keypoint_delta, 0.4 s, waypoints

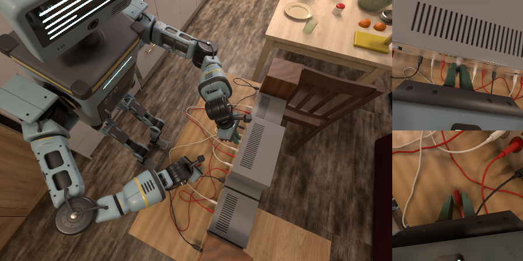R -13 824 215, 35 87 35, 71 0 -71, 22. L 158 699 297, 46 87 -21, -41 0 -91, 10. Base. Camera 844, -2 90 44, 100 2 0

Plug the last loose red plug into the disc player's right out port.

R500505500515500484485500516 L500500500495500489505500511 B500500500
